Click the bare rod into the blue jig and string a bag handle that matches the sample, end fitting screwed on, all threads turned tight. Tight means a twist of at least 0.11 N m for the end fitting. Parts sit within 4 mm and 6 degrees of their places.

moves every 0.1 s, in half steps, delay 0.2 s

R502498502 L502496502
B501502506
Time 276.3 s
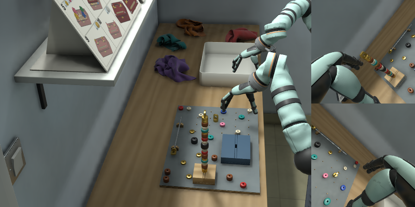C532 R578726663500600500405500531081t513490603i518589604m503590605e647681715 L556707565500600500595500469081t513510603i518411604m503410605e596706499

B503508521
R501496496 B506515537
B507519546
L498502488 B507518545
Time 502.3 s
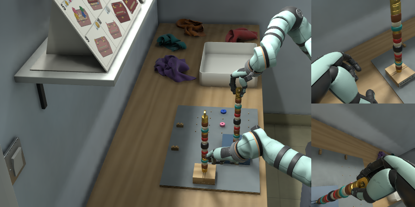C532 R562720611500600500437500577017t513524604i518553605m503553605e615669658 L540743541508591542598500482029t513489591i513432591m505463562e618711472

R505498503498398500500t500497500i500503500m500503500
R504496501500398500500e462594587
R504498501500396500500i500502500m500502500
R502498502500396500500
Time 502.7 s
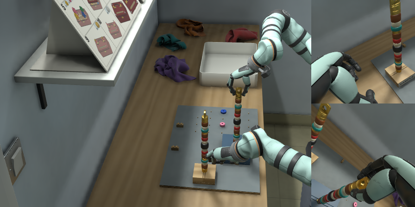C532 R562719611500600500401500514023t513521604i518556605m503557605e606686682 L540743541508591542598500482029t513489591i513432591m505463562e618711472

R505498503498396500500
R505498503498396498500i500501500
R504498501500396498500
R504498501500396498500e465572478
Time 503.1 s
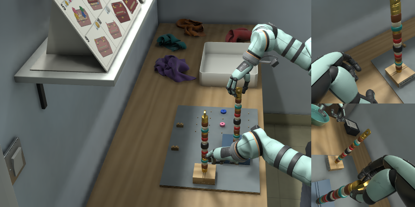C532 R563719611499600501415500448025t513520604i518558605m503558605e602701691 L540743541507591542598500482029t513489591i513432591m505463562e618711472

R502498502500396498500
R502500502500406500500
R504498501500424500500
R504496501500452500500
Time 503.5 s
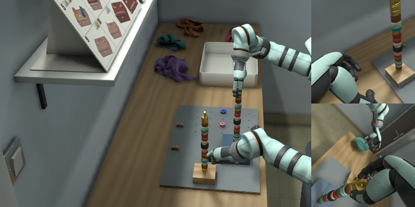C532 R563720612499600500485500401026t513520604i518558605m503558605e595716685 L540743541507591541598500482029t513489591i513432591m505463562e618711472

R504496501500478500500 L504496501
hold
R502498502
hold
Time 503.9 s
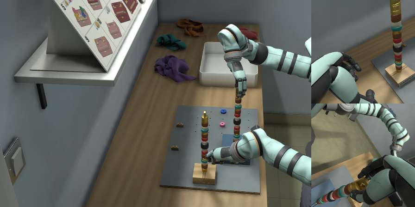C532 R563719611499600500516500401026t513520604i518558605m503558605e593716682 L540743541507591542598500482029t513489591i513432591m505463562e618711472

Rt500505500i500496500m500496500
hold
Ri500496500m500496500
Ri500499500m501501500
Rt500506498i500498499m501500499
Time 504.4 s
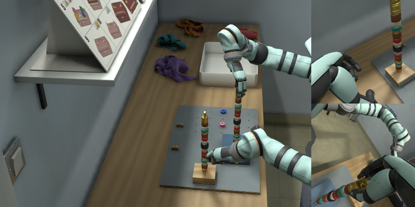C532 R563720611499600500516500401019t513523605i518555605m503555605e593716682 L540743541508591542598500482029t513489591i513432591m505463562e618711472

Rt501511497i500495498m500498499
R504496501500510500500m500498499
R504496499500524500500
R504496499500544500500t500509497
R502496500500562500500t500511497i499495499m500497500
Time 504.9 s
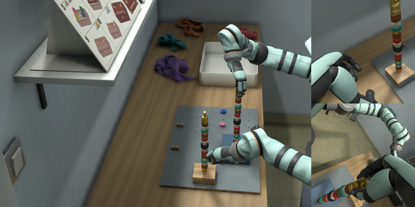C532 R563720612499600500510500401016t513525604i518553604m503555604e594716683 L540743541508591542598500482029t513489591i513432591m505463562e618711472

R502496500498572500500t501512497i499494499
R502498500498576500500m500496499
R502498500498576500500i499493498
R500496498500576500500t502512496m500495498
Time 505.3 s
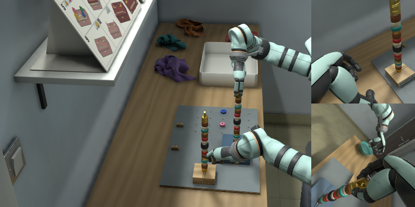C532 R563720611500600500463500407016t512526604i518553605m503554605e598712690 L541743541508591542598500482029t513489591i513432591m505463562e618711472

R500496500500576500500e516454499
R500498500498576500500m500496499
R500498500498576500500
R500496502500576500500
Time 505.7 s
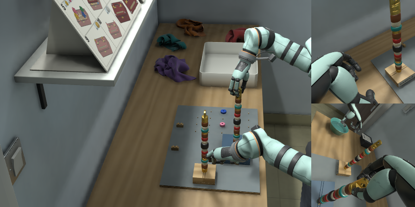C532 R563720611500600500418500442015t513525604i517553605m503553604e602700691 L541743541508591542598500482029t513489591i513432591m505463562e618711472

R500496502500578500500
R500496502500578500500
R500496502500576502500
R500496502500576502500
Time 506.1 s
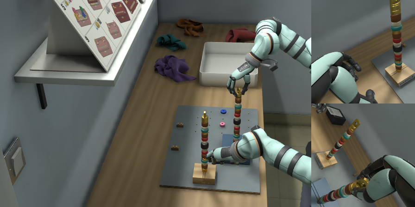C532 R562720611500600500400500497015t513525604i517553605m503553605e607685682 L541743541508591542598500482029t513489591i513432591m505463562e618711472

R500496502498576500500
R501496504500576500500
R503496504500568502500e516468426
R502496502500554502500
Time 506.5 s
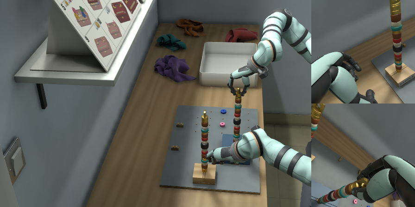C532 R562720611500600500415500552015t513525604i517553605m503553605e612672666 L541743541508591542598500482029t513489591i513432591m505463562e618711472

R501496504500536500500
R503496504500516500500
hold
hold
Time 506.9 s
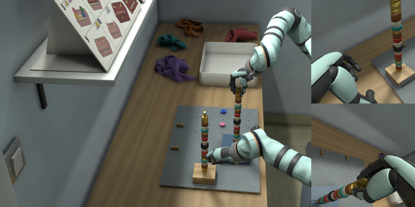C532 R562720611500600500437500578015t513525604i517553605m503553605e615669658 L540743541508591542598500482029t513489591i513432591m505463562e618711472

R502496502500490500500t500510498i500495499
R502496502500476500500t500503500i500498500m500499500
R504498501500446500500t500499500i500501500m500501500
R504498501500416500500t500499500i500501500m500502500
